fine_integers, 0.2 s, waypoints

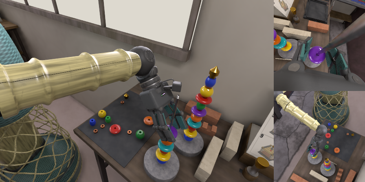R 914 -16 231, 59 -30 -75, -44 -90 1, 55. Camera 895 -329 605, -24 75 -61, 94 33 3
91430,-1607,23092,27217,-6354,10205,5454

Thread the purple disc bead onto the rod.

91380,-1614,22729,27226,-6350,10192,6570
